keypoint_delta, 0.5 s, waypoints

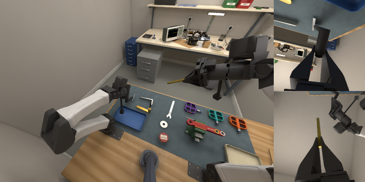R 231 291 338, -70 47 53, -47 26 -84, 7. L -76 550 457, 24 66 71, -96 5 27, 19. Camera 643, 0 73 68, 100 0 0

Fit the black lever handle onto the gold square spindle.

R500500500497502494503498506 L492486519576410530550412522
